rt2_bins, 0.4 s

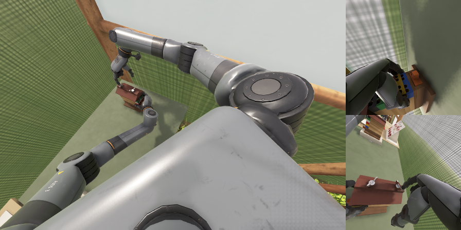R 668 -72 192, 0 0 -100, 4 100 0, 52, tips 17 0 124, 28 93 125, 6 44 75, -13 40 67. L 562 -81 57, 77 45 -46, -51 86 0, 51, tips 7 -12 122, 26 -77 125, 6 -80 124, -15 -78 121. Base. Camera 98 -33 728, 35 -24 -91, -57 -83 0

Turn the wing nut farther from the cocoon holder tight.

0 116 111 127 128 128 128 115 128 128 128 128 128 128 128 128 128 128 128 128 128 128 128 128 128 128 160 128 128 128 128 128 128 128 128 128 128 128 128 128 128 128
